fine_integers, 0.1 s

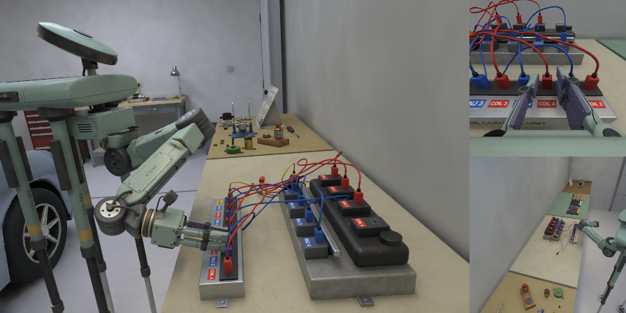R 706 -341 76, 92 27 -28, 28 -96 0, 31. Base. Camera 936 -916 447, -29 91 -29, 96 28 -8
70603,-34128,7616,-23633,-3399,-17766,3110,0,0,0

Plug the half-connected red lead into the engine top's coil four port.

70377,-34203,7649,-23623,-3401,-17768,3174,-6,-9,1
